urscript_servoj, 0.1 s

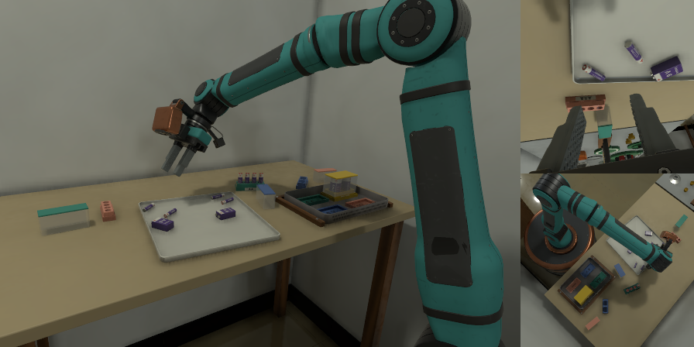R joints -26 12 100 39 73 -103, 624 428 108, -27 54 -80, -90 -43 1, 45. Camera -243 541 367, 88 -37 -29, -37 -93 6
servoj([-0.4575, 0.2069, 1.7476, 0.6856, 1.2662, -1.7934])
rq_move(151)

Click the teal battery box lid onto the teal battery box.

servoj([-0.6102, 0.2196, 1.6928, 0.4798, 1.1603, -1.5169])
